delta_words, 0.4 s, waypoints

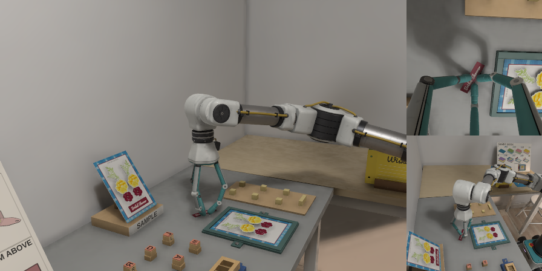R -1 453 926, 2 100 -3, 54 -3 -84, 11, tips 0 -13 198, 9 6 198, -10 7 197. Base. Camera 464, 0 24 97, 100 1 0

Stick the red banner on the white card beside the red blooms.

R right 45 up 23 near 30 ccw 7 tipleft 1 close 11t500502500i498498499m504497499 B500500500
